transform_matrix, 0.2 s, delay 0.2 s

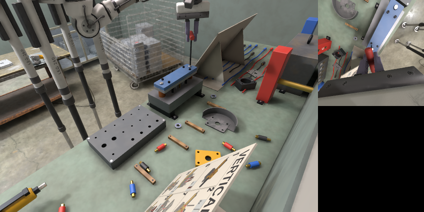R 725 76 1115, 3 1 -100, -90 -44 -3, 16. Base. Camera 966 -596 1343, -41 67 -62, 87 48 -5
matrix: 0.437 -0.899 0.027 0.725 -0.900 -0.437 0.008 0.076 0.005 -0.027 -1.000 1.115; gripper: 0.016
base: 0.000 0.000 0.000

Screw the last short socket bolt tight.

matrix: 0.470 -0.882 0.026 0.727 -0.883 -0.470 0.008 0.071 0.005 -0.027 -1.000 1.111; gripper: 0.000
